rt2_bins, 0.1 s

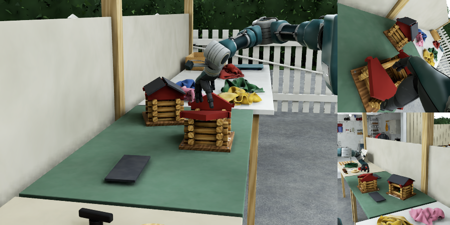R 496 -258 187, -9 -8 -99, 55 -84 2, 89, tips 15 -5 124, 24 99 126, 7 99 125, -10 41 63, -22 39 58. Base. Camera 299 1320 524, 20 -95 -23, -98 -21 -1

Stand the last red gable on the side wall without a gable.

0 127 130 135 117 143 147 18 128 128 128 128 128 128 128 128 128 128 128 129 128 128 129 128 128 128
